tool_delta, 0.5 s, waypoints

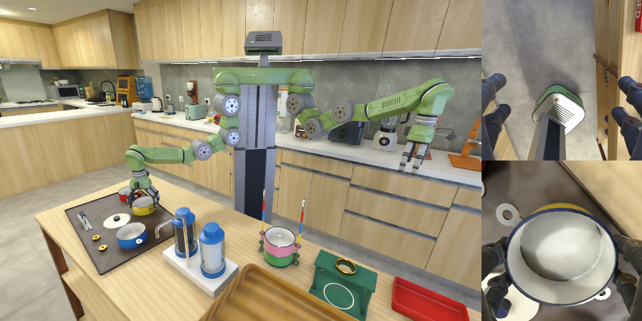R -467 600 940, 0 100 0, 100 0 3, 98, tips 18 -57 147, 18 56 147, -18 56 147, -18 -57 147. L 630 307 755, 0 100 0, -70 0 -72, 115, tips 19 66 147, 18 -65 147, -18 -65 147, -18 65 147. Base. Camera 642, 0 37 93, 100 -1 0

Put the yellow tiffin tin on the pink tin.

R479505397500500499485t500513501i500480501m500481501r500519501 L500500500t500500500i500500500m500500500r500500500 B500500500
